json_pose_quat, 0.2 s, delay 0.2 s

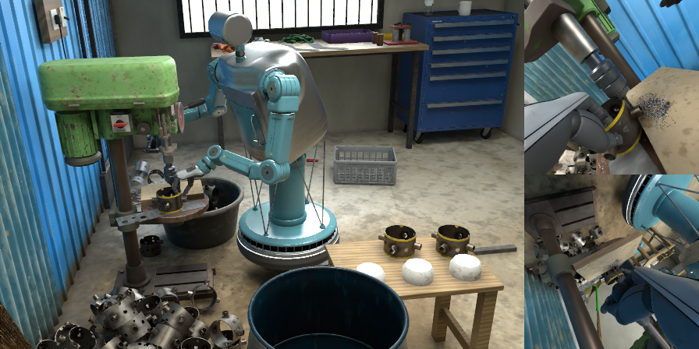R 500 -368 162, 89 44 -8, -42 77 -47, 0, tips 11 51 119, 20 40 122, 2 54 128. L 472 -74 54, 28 -13 -95, -93 21 -30, 0, tips 14 -37 124, 21 -52 126, 4 -52 124. Base. Camera 1140 1700 897, -47 -79 -38, -85 52 -4
{"right": {"position": [0.500, -0.368, 0.162], "rotation": [0.679, -0.338, 0.651, -0.011], "gripper": 0.000, "thumb": [0.011, 0.051, 0.119], "index": [0.020, 0.040, 0.122], "middle": [0.002, 0.054, 0.128]}, "left": {"position": [0.472, -0.074, 0.054], "rotation": [0.067, -0.614, 0.774, -0.139], "gripper": 0.000, "thumb": [0.014, -0.037, 0.124], "index": [0.021, -0.052, 0.126], "middle": [0.004, -0.052, 0.124]}, "base": [0.000, 0.000, 0.000]}

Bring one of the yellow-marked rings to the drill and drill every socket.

{"right": {"position": [0.505, -0.375, 0.168], "rotation": [0.680, -0.349, 0.645, -0.015], "thumb": [0.019, 0.076, 0.103], "index": [0.018, 0.022, 0.110], "middle": [0.006, 0.035, 0.116]}, "left": {"position": [0.471, -0.074, 0.055], "rotation": [0.069, -0.614, 0.774, -0.141], "thumb": [0.016, -0.049, 0.120], "index": [0.021, -0.045, 0.123], "middle": [0.004, -0.049, 0.122]}}
